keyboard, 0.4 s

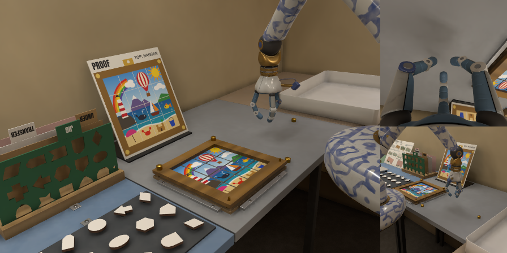R 251 420 1104, 0 100 0, -81 0 -59, 31, tips 0 -24 147, 20 12 147, -21 12 147. Base. Camera 1321, -2 37 93, 100 6 0

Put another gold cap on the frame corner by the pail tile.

> d75 f10 w74 e3 x1
